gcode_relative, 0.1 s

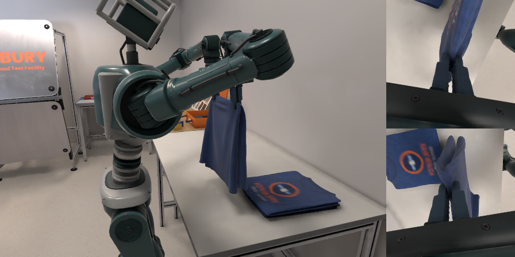R 359 -108 419, 11 0 -99, -99 0 -11, 7. L 365 96 421, 11 0 -99, -99 0 -11, 7. Base. Camera -24 -862 581, 28 92 -28, 96 -29 -1

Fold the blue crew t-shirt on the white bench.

T1 G91 G1 X0.0 Y0.0 Z0.0 A0.0 B0.0 C0.0 S4.2
T2 G91 G1 X0.0 Y0.0 Z0.0 A0.0 B0.0 C0.0 S5.8
M100 (base) -3.7 5.6 0.0
